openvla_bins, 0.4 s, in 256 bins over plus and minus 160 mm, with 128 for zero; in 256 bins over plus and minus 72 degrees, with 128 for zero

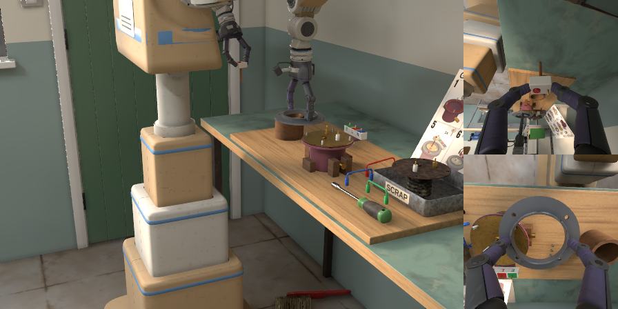R 195 -125 1620, 1 94 34, -37 -31 88, 96, tips 0 -59 146, 0 53 147. L 30 -332 2028, 30 95 -7, 80 -21 56, 31, tips 0 24 146, 0 -23 146. Base. Camera 591, -1 -94 -34

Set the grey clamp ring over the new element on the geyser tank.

167 141 87 128 128 128 163 128 128 128 128 128 128 128 128 128 128 128 128 32 128 128 128 128 128 128 128 128 128
